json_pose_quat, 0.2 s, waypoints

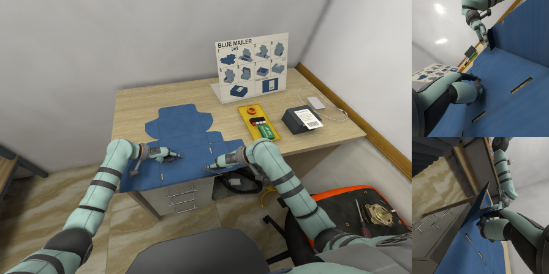R 410 -146 36, 38 10 -92, 7 99 14, 0, tips 28 66 80, 23 92 102, 5 34 53. L 490 50 -7, 4 -27 -96, -17 95 -27, 0, tips 28 -66 79, 24 -93 102, 5 -33 54. Base. Head -12 47. Camera 122 -18 620, 59 -14 -80, -21 -98 2
{"right": {"position": [0.410, -0.146, 0.036], "rotation": [0.194, 0.046, 0.978, 0.061], "gripper": 0.000, "thumb": [0.028, 0.066, 0.080], "index": [0.023, 0.092, 0.102], "middle": [0.005, 0.034, 0.053]}, "left": {"position": [0.490, 0.050, -0.007], "rotation": [0.009, -0.087, 0.987, -0.137], "gripper": 0.000, "thumb": [0.028, -0.066, 0.079], "index": [0.024, -0.093, 0.102], "middle": [0.005, -0.033, 0.054]}, "base": [0.000, 0.000, 0.000], "head": [-0.209, 0.819]}

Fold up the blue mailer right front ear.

{"right": {"position": [0.392, -0.137, 0.027], "rotation": [0.193, 0.045, 0.978, 0.061], "thumb": [0.028, 0.067, 0.079], "index": [0.024, 0.094, 0.101]}, "left": {"position": [0.487, 0.054, -0.018], "rotation": [0.009, -0.083, 0.990, -0.115], "index": [0.022, -0.062, 0.107]}}
